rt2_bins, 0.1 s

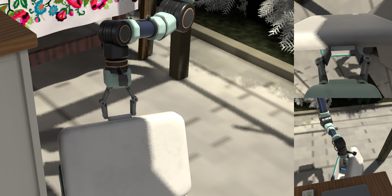R 457 156 536, 13 23 -96, 92 -40 3, 70. Base. Camera 1118 1077 1277, -55 -66 -52, -77 63 1

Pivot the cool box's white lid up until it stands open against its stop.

0 133 142 133 128 128 128 96 128 128 128
